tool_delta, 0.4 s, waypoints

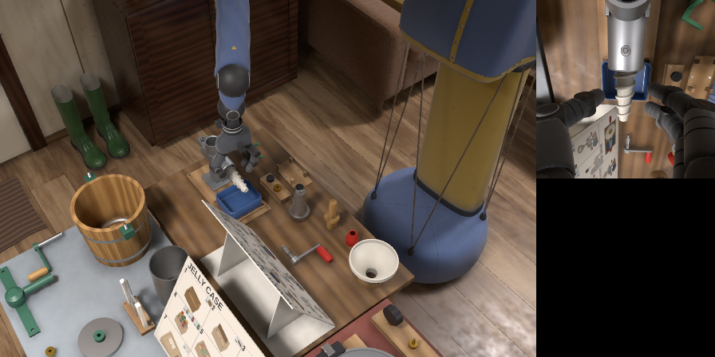R -144 1441 1277, -3 100 1, 83 2 56, 60, tips 0 -42 176, 15 41 178, -15 40 178. Base. Camera 1621, -2 76 65, 100 3 0

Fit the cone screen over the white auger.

R493521484505488537501t500499500i500501500m500501500 B500500500
